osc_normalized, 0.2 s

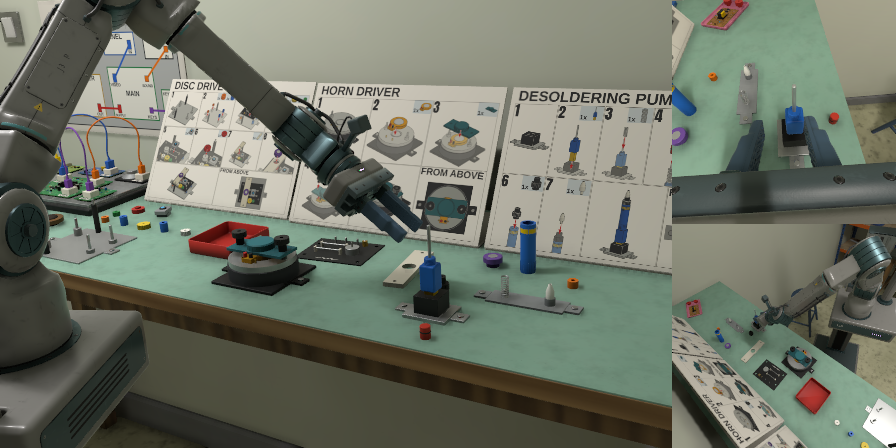R 341 -484 127, -31 -74 -59, -92 38 1, 40. Base. Camera -769 -611 518, 93 19 -32, 18 -98 -8

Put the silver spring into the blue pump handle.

[0.128, -0.087, 0.169, 0.074, -0.034, -0.009, 0.27, 0.000, 0.000, 0.001]
